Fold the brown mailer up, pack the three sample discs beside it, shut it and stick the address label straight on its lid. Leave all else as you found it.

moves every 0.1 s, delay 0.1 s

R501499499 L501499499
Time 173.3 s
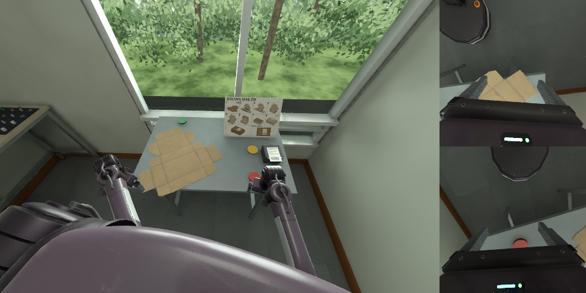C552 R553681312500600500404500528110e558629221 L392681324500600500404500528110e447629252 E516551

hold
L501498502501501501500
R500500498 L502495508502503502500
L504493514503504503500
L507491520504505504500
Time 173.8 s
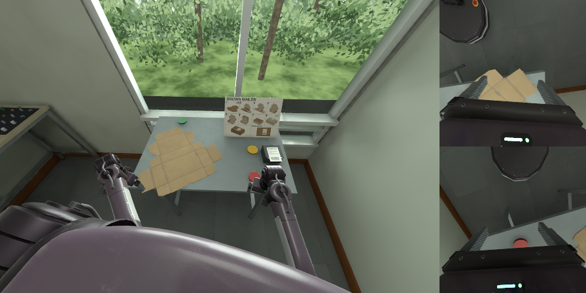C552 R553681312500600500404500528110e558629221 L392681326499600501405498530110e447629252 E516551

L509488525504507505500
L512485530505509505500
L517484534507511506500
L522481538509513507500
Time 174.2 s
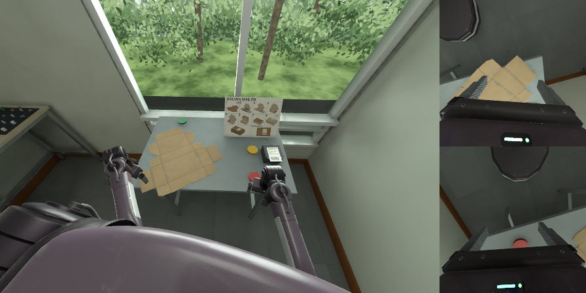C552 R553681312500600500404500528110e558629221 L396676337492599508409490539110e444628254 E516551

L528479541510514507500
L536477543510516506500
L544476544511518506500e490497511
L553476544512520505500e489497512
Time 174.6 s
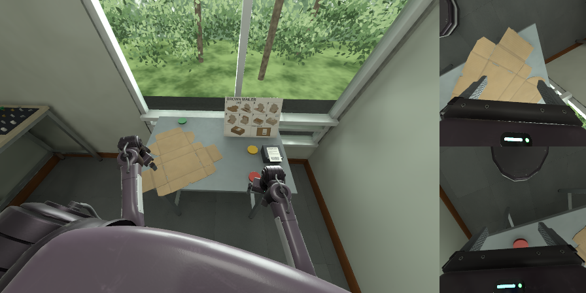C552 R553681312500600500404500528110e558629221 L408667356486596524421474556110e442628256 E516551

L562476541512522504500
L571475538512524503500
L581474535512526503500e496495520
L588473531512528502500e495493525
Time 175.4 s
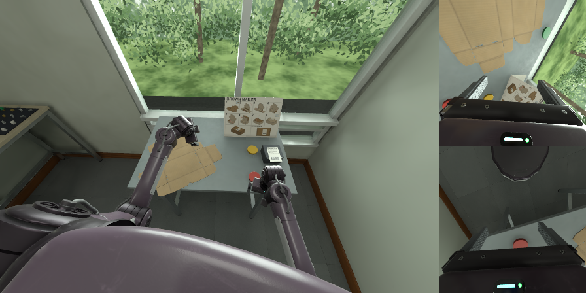C552 R553681312500600500404500528110e558629221 L475646386510580559481443580110e437623273 E516551

L588477498511533507500e505482537
L580482491510533508500e505479536
L570489485509532509500e504477534
L559496480508531511500e503475533
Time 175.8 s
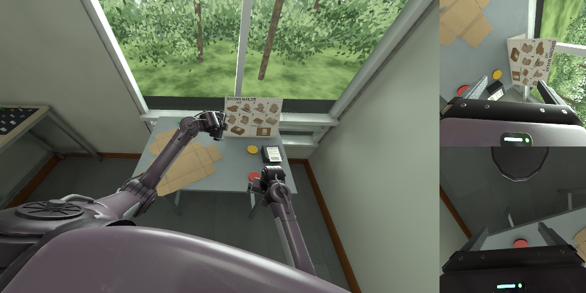C552 R553681311500600500404500528110e558629221 L513637386533572561526431568110e438615289 E516551

L546504478507530513500e503474531
L533511479505528514500e503472529
L521516480504526515500e502470527
L511520482503525516500e502470525
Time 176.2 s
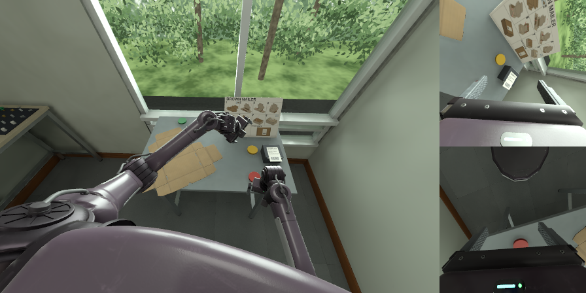C552 R552681311500600500404500528110e558629221 L534639377544574551564435540110e439604302 E516551

L502523483501523516500e503471522
L494524485500522515500e505471520
L487523487498520514500e504471517
L482522487497519514500e505472515
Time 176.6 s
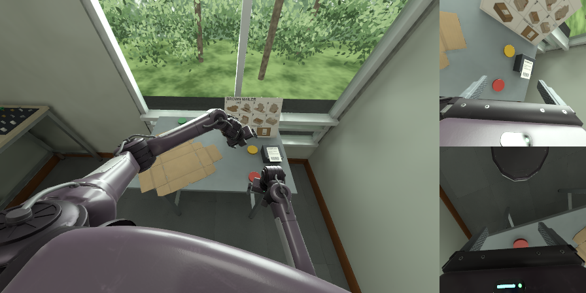C552 R552681311500600500404500528110e558629220 L536649370541583537587452511110e439591311 E516551

L478520489496517513500e506475513
L474518492495515513500e507475512
L470514494494513512500e507475511
L467510497494511511500e506476509
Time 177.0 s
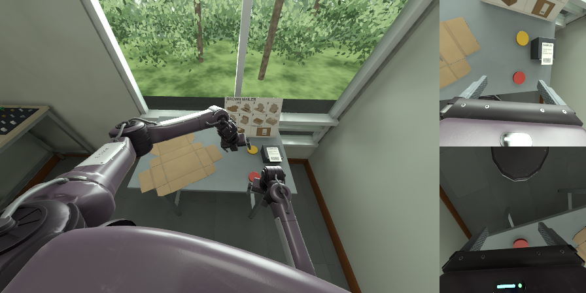C552 R553681311500600500404500528110e558629220 L527659366531592523595471489110e440580317 E516551

L464507499494509511500e506478507
L464504501494508510500e505480505
L465501503495506509500e506481505
L466498504496504509500e506482504
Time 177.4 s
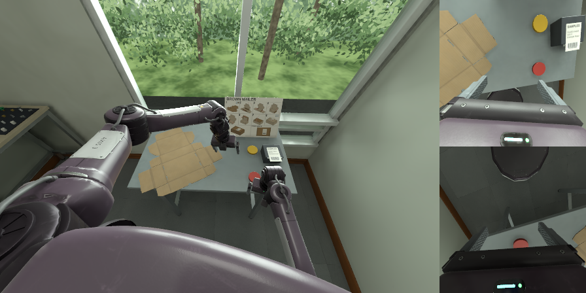C552 R553681311500600500404500528110e558629220 L511662366518598510596485476110e441570320 E516551

L468496504496502508500e504484502
L471495504496501507500e506486502
L474494504497501505500e505488503
L478493503497501504500e503492501
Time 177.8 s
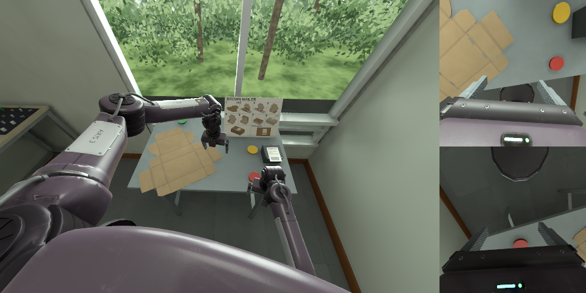C552 R553681311500600500404500528110e558629220 L497661369506600504596495473110e441562321 E516551

L482494502498501504500e504495501
L487495501499500503500e505496502
L491496500499500502500e505496501
L495498499
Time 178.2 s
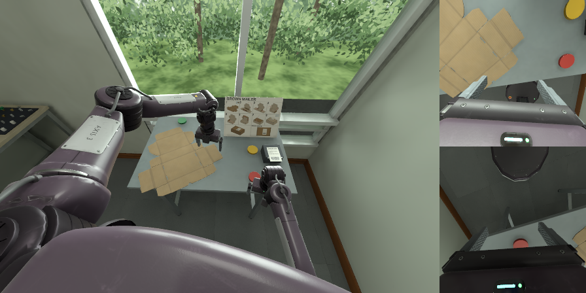C552 R553681311500600500404500528110e558629220 L489659371501600501596499472110e441559321 E516551

hold
hold
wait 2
L500498497
hold
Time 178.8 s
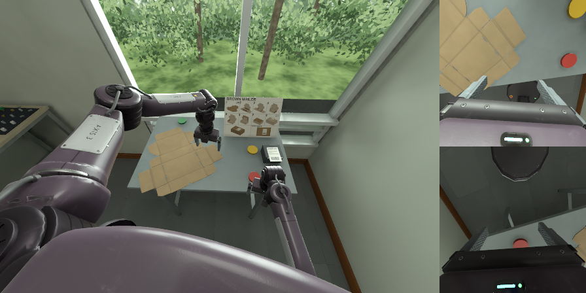C552 R553681311500600500404500528110e558629220 L488659371500600500596500472110e441558321 E516551

hold
L501499498
hold
hold
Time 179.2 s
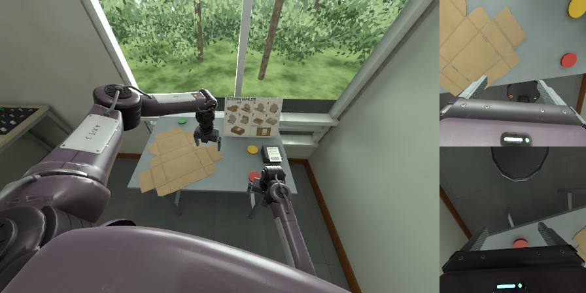C552 R553681311500600500404500528110e558629220 L488658370500600500596500472110e441558321 E516551

R500499501501499500500 L500499498
R499498506503497499500
R497495515506493497500
R495492524509488496500
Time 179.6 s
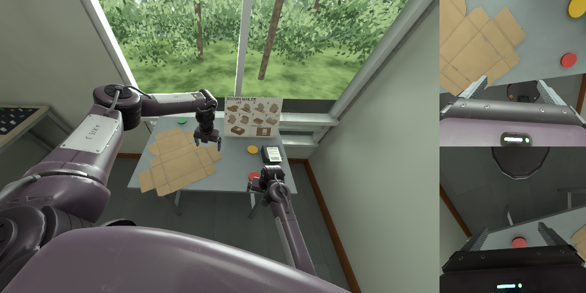C552 R552680314501600503403501525110e558628221 L488658370500600500596500472110e441558322 E516551

R492489533512483495500
R488486540514479493500
R484482545517475491500
R479480547519471490500
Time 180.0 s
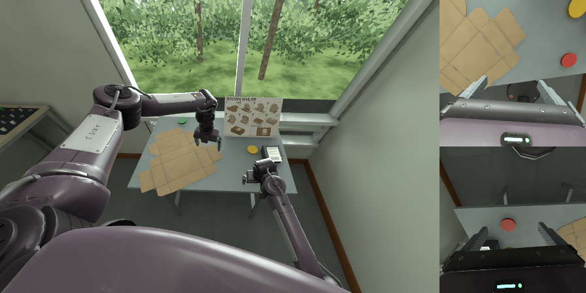C552 R548675330507597523400508497110e563628227 L488658370500600500596500472110e441558321 E516551

R475479546519467489500
R471480542519463488500e525486529
R468484537518460487500e528482531
R470491529516458486500e529479531
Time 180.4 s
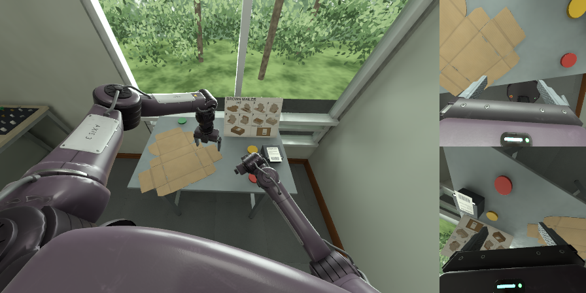C552 R536667350504585552418532454110e574623239 L488659370500600500596500472110e441558321 E516551

R474498519513457485500e529476530
R481505509510456484500e528472529
R489510501507455482500e526468529
R498513495503455480500e522466529
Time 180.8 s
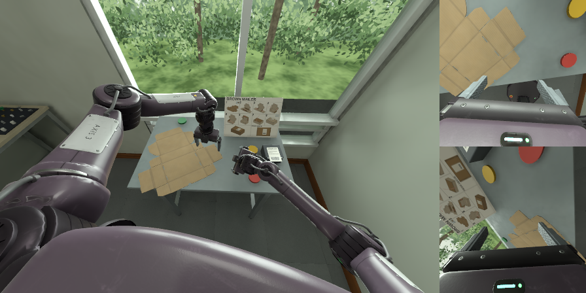C552 R526668357485576563472558423110e587613251 L488659370500600500596500472110e441558321 E516551

R507513492500456479500e517465529
R518511489498458478500e513463528
R531509488496461478500e511461526
R542506487493464480500e509461523
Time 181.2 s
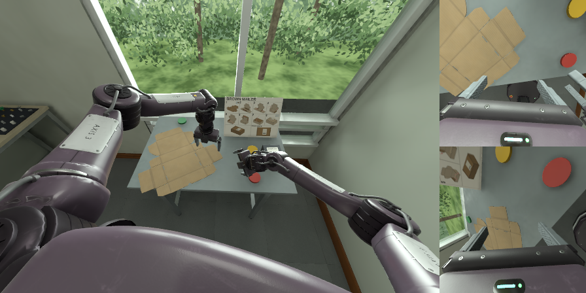C552 R530674354474584548542555428110e596597263 L488659370500600500596500472110e440558321 E516551

R552502486491469481500e507461520
R559496486490473483500e506462516
R562490486490477485500e505463514
R562486486490482486500e503466512
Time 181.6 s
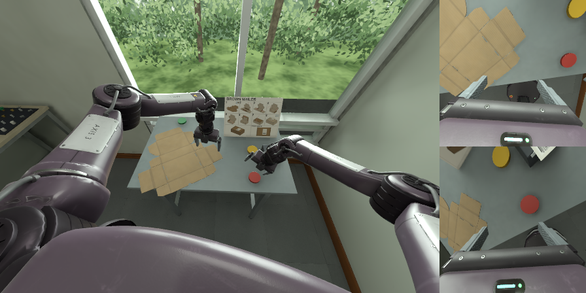C552 R554674349482595526582529451110e601580270 L488659370500600500596500472110e440558321 E516551

R559482486490486488500e501471510
R553479487490489491500e500474507
R546478488491492493500e499476505
R539479489493494494500e499481504
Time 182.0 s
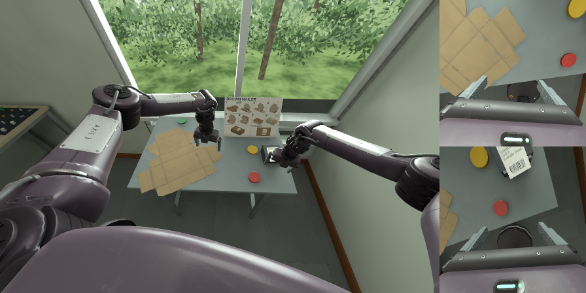C552 R579666343494599509594509467110e604566273 L488659370500600500596500472110e440558321 E516551

R531482491494496495500e496485505
R521486493495498497500
R512491495497499498500
R505496496
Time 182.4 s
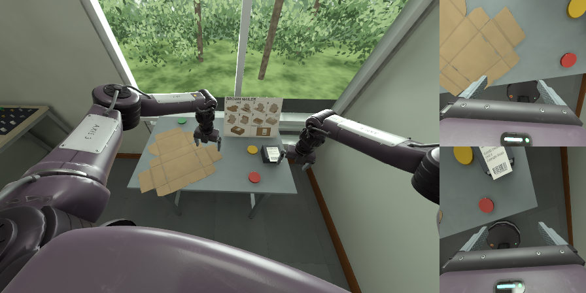C552 R591659340499600500596501471110e605558273 L488658370500600500596500472110e440558321 E516551

R501498498
hold
hold
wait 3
R499499496
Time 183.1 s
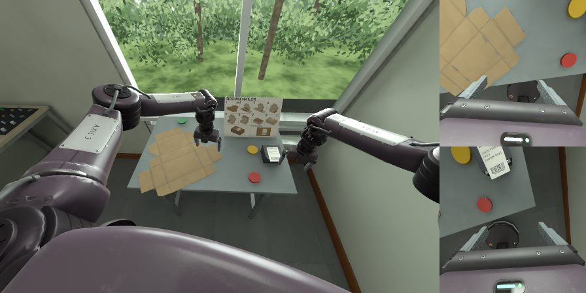C552 R592659340500600500596500472110e605558273 L488658370500600500596500472110e440558321 E516551

hold
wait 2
R500499499500500500460 L499499498500500500460
R499499498500500500460 L499499498500500500460
R499499498500500500460 L500499499500500500460
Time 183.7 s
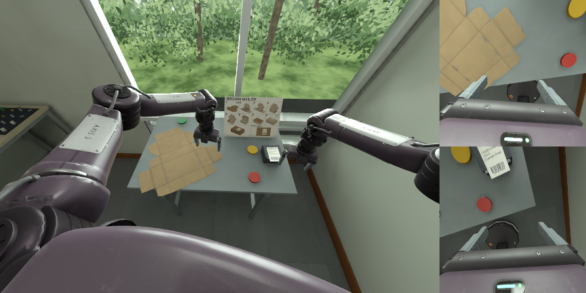C552 R592658340500600500596500472110e605558273 L488658370500600500596500472110e440558321 E516551

hold
L499499498500500500460
R500499498500500500460 L499499498500500500460
R500499498500500500460 L499499498500500500460
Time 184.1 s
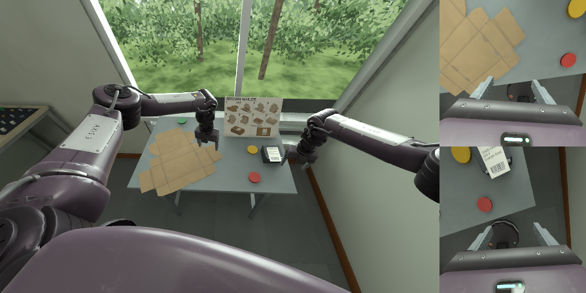C552 R591658339500600500596500472082e605558273 L488658370500600500596500472076e440558321 E516551

R500499498500500500460 L500499498500500500460
R499499498500500500460 L500499498500500500460
R499499498501500500460 L500500498500500500467
R499499499501500500460 L499500498
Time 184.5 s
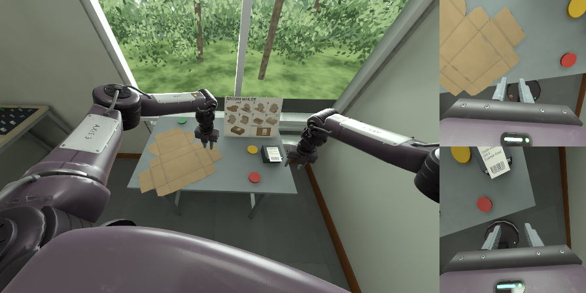C552 R592658339500600499596500472045e605558273 L488658370500600500596500472018e440558321 E516551

R500499499500500500470
hold
hold
hold
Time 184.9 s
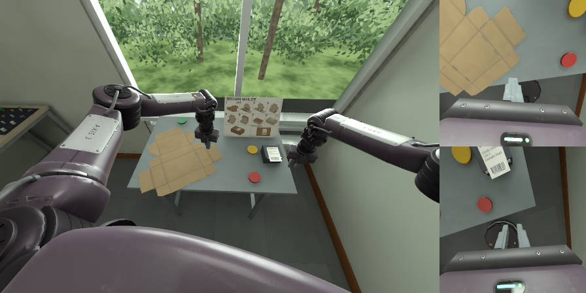C552 R591658340500600500596500472010e605558273 L488659370500600500596500472000e440558321 E516551

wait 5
L499499499
hold
L499499498
hold
hold
hold
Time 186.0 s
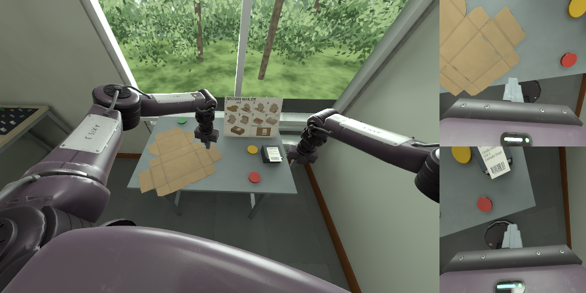C552 R591658339500600500596500472000e605558273 L487658370500600500596500472000e440558321 E516551

B503500506
B509500517
R499500499 B515500528
B521500539
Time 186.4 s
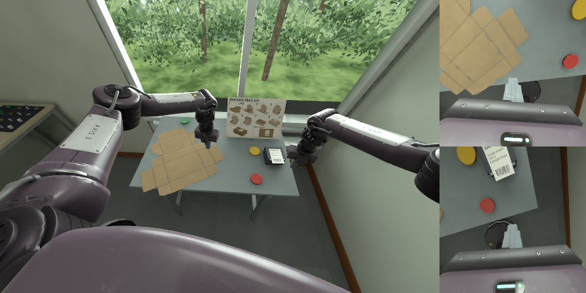C552 R591658340500600500596500472000e606558272 L487658371500600500596500472000e441558323 E516551

B526500549
B530501558
B534501565
B537501570
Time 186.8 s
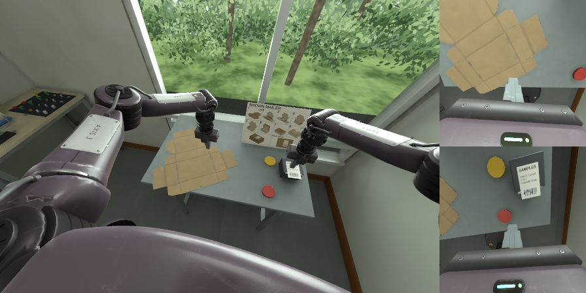C552 R591659340499600500596500472000e605558268 L487659370500600499596500472000e442558321 E516551

B539501574
B539502576
B540502577
B539502574
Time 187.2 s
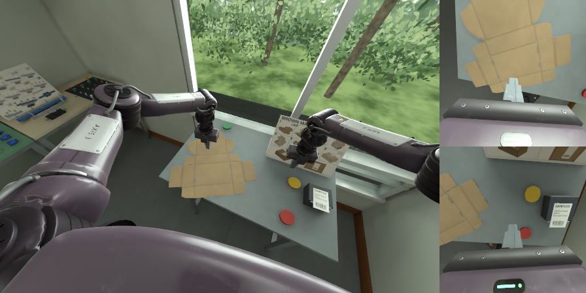C552 R591659339500600500596500472000e606558267 L487658370500600500596500472000e442558321 E516551

B537501571
B534501566
B531501559
B526501550
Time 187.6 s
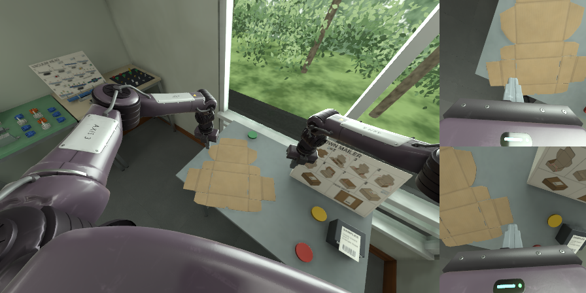C552 R591659339500600500596500472000e606558267 L487659369500600499596500472000e441558320 E516551

B521500540
B515500530
B509500519
B504500508
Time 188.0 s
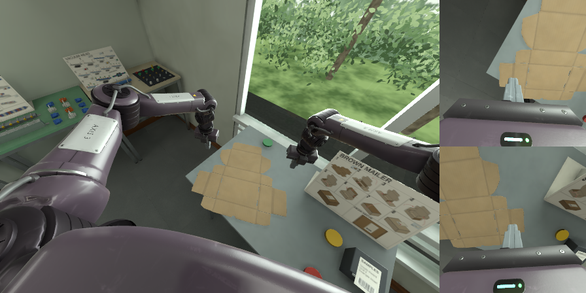C552 R591659339500600500596500472000e606557270 L487659369500600499596500472000e440557320 E516551

hold
hold
hold
hold
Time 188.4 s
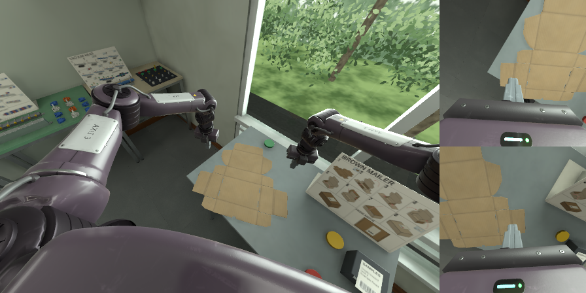C552 R591658339500600500596500472000e606558273 L487658370500600500596500472000e439558321 E516551

hold
hold
hold
hold
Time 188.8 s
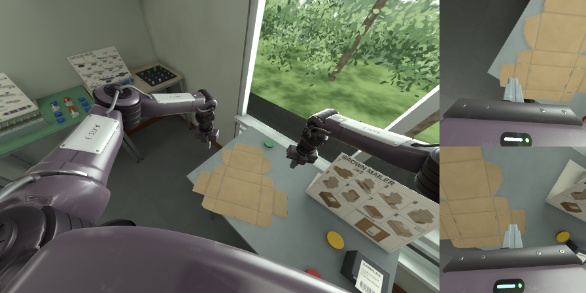C552 R591659339500600500596500472000e606558272 L487659370500600499596500472000e440558321 E516551

hold
E498502
E482513
E458531
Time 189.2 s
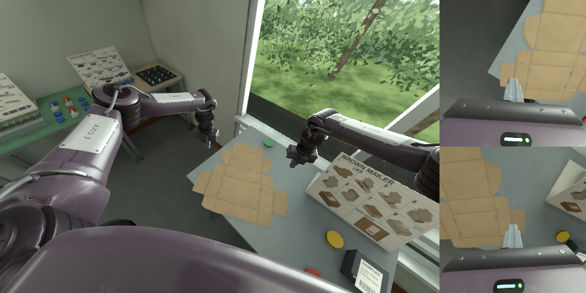C552 R591658340500600500596500472000e605558273 L487658370500600500596500472000e439558321 E516551

E439545
E441544
E461530
hold
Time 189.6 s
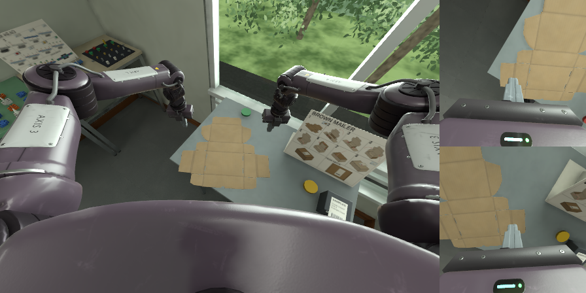C562 R563655359500600500600500495000e592554298 L455655365500600500600500495000e420554306 E502561

hold
hold
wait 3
R500500498 L500500498
R500503498e495506502 L500503498e505506502
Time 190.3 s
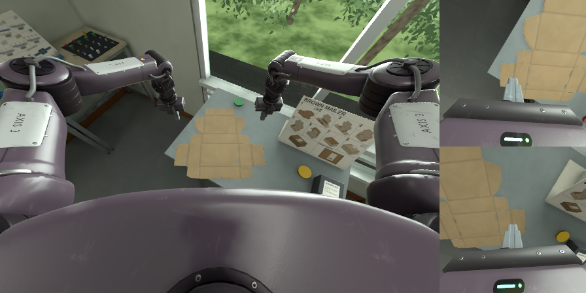C564 R558654362500600500600500499000e590553302 L449654363500600500600500499000e417553303 E500563

R500509498e495512502 L500509498e505512502
R500514498e495517502 L500514498e505518502
R500519499e494520502 L500519499e506521502
R500524499e493524503 L500524499e507524503
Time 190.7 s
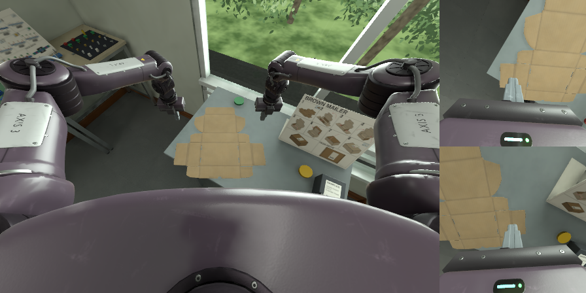C564 R558655362500600500600500499000e590554302 L449655363500600500600500499000e417554303 E500563

R500524499e494526502 L500524499e506525502
R500522498e495524502 L500521498e505524502
R500518498e495521502 L500518498e504521502
R500519498e495522502 L499520498e505522502
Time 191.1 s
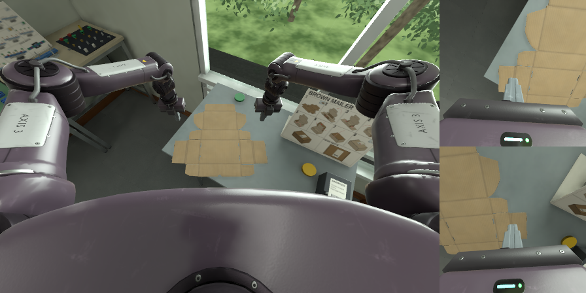C564 R558656362500600500600500499000e589555302 L449656363500600500600500499000e418555303 E500563

R500520498e495524502 L499521498e505524502
R500519498e495523502 L500519499e505522502
R500520499e495522502 L500519499e505522502
R500521498e495523502 L500520498e505524502
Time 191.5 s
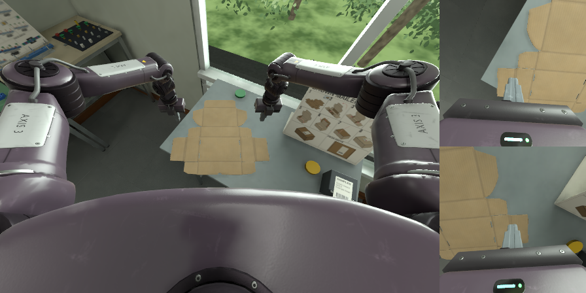C564 R558656362500600500600500499000e589554302 L449656363500600500600500499000e418554304 E500563

R500518498e495521502 L500518498e505521502
R500515498e495518502 L500516498e505518502
R500514498e495518502 L500515498e504517502
R500517499e495520502 L500517499e505520502
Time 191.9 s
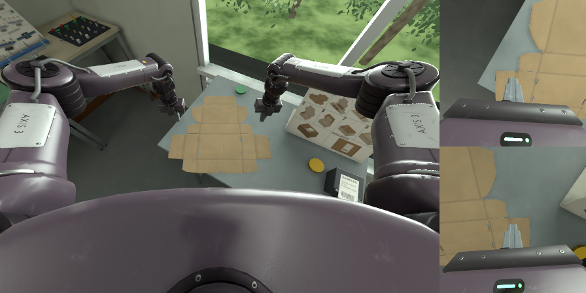C564 R558656362500600500600500499000e589555302 L449656363500600500600500499000e418555303 E500563

R500520499e495523502 L500519499e505523502
R500519499e496523502 L500519499e504523502
R500515499e497521501 L500515499e503521501
R500510498e497515501 L500510498e503515501
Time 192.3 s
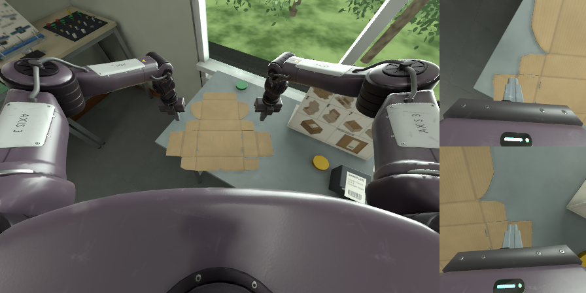C564 R558655362500600500600500499000e589554302 L449655363500600500600500499000e418554304 E500563

R500504498 L500504498e504508501
hold
hold
hold
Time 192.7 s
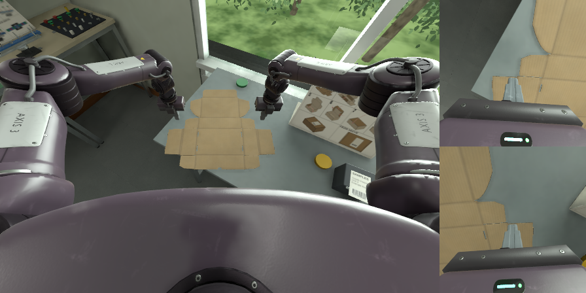C564 R558654362500600500600500499000e589553302 L449654364500600500600500499000e417553303 E500563

hold
R498515499 L501515499
R496530498 L502530499
R496533498 L502533499
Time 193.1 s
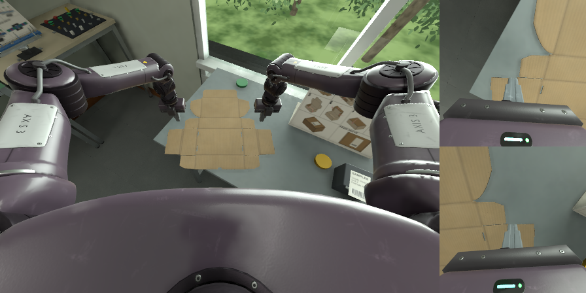C564 R557659363500600500600500499000e588555303 L450659364500600499600500499000e418555304 E500563

R497528500 L502527499
R498519499 L502519498
R499511498 L501512498
R500508498 L500509498
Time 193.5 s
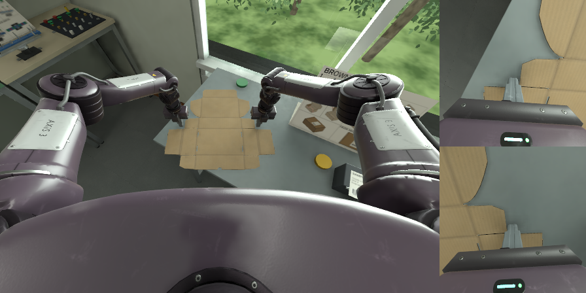C564 R556670362500600500600500499000e583562303 L450670363500600499600500499000e423562304 E500563

R499508498 L501508498
R499505499
hold
hold
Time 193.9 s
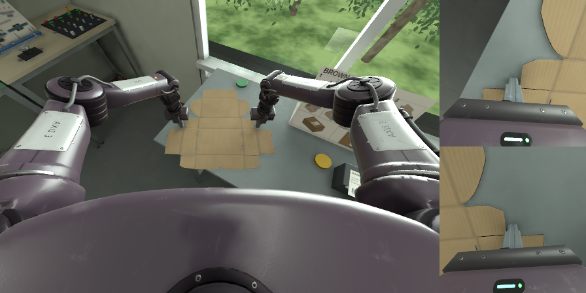C564 R556672364500600500600500499000e582564305 L451672365500600500600500499000e424564306 E500563

R495503499 L504503499
R490502499 L506502500
hold
R493501499 L505502499
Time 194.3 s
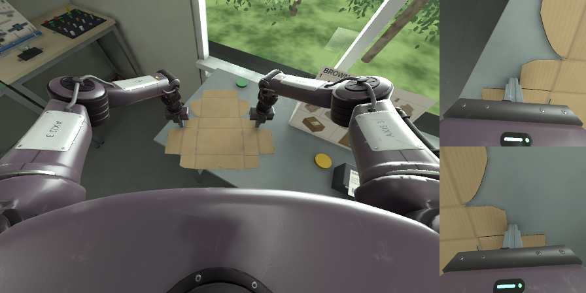C564 R554672363501600500600499499000e581564305 L451672365499600500600501499000e425564306 E500563

R495498499
R496494499
R498485499
R494478499
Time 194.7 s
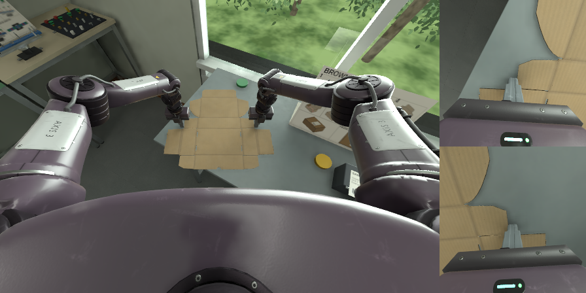C564 R553670363500600500600500499000e581564305 L451671364499600500600501499000e425564305 E500563

R489475499
R482475499
R470477499500500502500
R458483500500500505500
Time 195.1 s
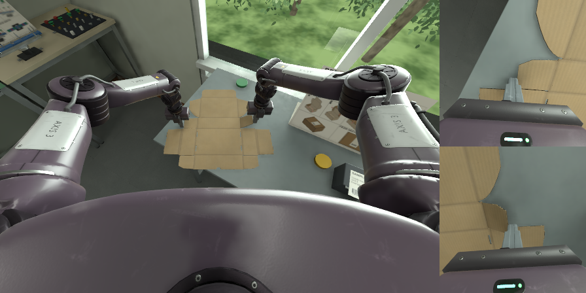C564 R548659363501600500600499498000e582558305 L451672364499600500600501499000e425564306 E500563

R448496500500499507500
R450508499500500506500 L505502499500501499500
R458519499 L504502499
R468527499
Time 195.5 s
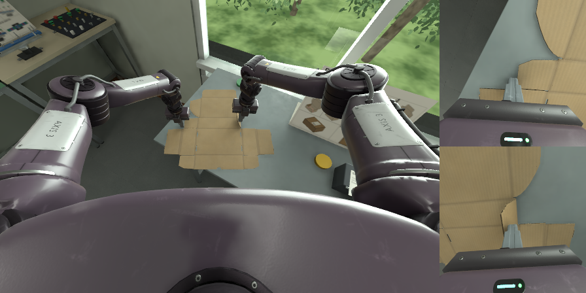C564 R528659364493600500600507499000e574559307 L452671364499600500600501499000e426564306 E500563

R481521499500500499500
R493510499
R499505499501500499500
R500505499
